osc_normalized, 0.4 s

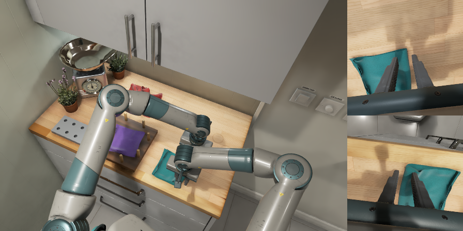R 474 16 36, 10 0 -99, 2 100 0, 30. L 580 14 36, -5 0 -100, -1 -100 0, 33. Base. Camera 17 -78 1092, 57 20 -79, 41 -91 6

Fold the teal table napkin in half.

[0.000, -0.003, -0.093, 0.000, 0.000, 0.000, 0.53, 0.002, -0.003, -0.093, 0.000, 0.000, 0.000, 0.49, 0.000, 0.000, 0.000]
